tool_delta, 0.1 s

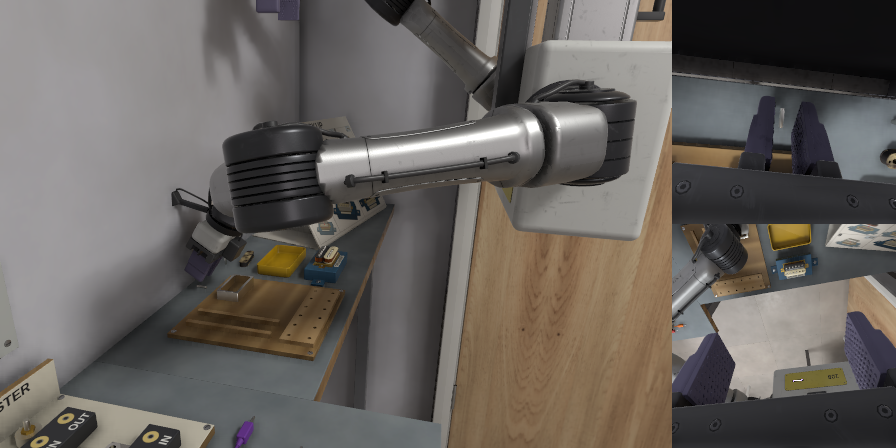R -101 -106 862, 0 100 0, 22 0 98, 94. L -239 341 767, -49 86 11, 27 4 96, 18. Base. Camera 381, 1 31 95, 100 -3 0

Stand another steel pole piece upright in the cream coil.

R500500500 L502500501500500493500
